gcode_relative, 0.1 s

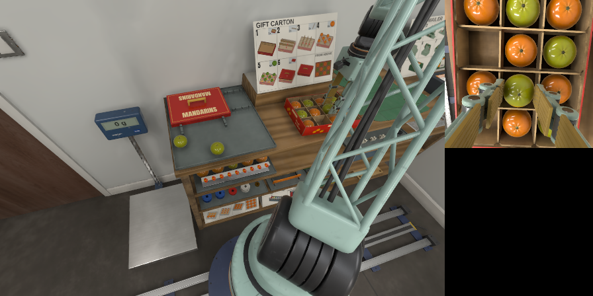R 382 -624 68, 0 0 -100, 90 -43 0, 51. Camera 44 171 640, 53 -32 -79, -52 -86 0

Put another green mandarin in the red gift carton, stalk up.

G91 G1 X0.1 Y0.0 Z-0.3 A0.0 B0.0 C0.0 S47.1
